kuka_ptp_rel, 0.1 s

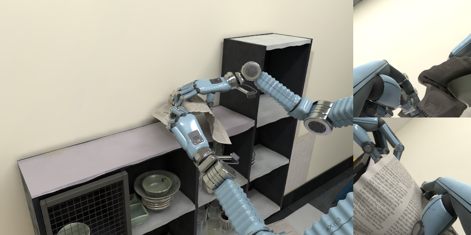R joints 48 27 -7 84 58 -63 -35, 679 -74 685, 32 7 -95, 59 77 25, 103, tips 16 28 127, 25 152 128, 6 143 128, -11 154 123, -28 146 106. L joints 24 25 -26 95 -97 -18 135, 647 61 695, 80 -42 -43, -46 2 -89, 0, tips 15 -81 125, 22 -91 127, 6 -90 127, -9 -65 58, -22 -63 51. Torso joints 427. Camera 122 753 1091, 56 -73 -40, -79 -61 1

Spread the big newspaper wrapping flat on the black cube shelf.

R: PTP_REL {A1 -0.33, A2 -0.05, A3 -0.03, A4 -0.03, A5 0.06, A6 0.27, A7 -0.28}
R: GRIP(88.2)
L: PTP_REL {A1 0.28, A2 0.65, A3 -0.62, A4 -0.14, A5 -0.98, A6 -0.12, A7 -0.26}
L: GRIP(0.2)
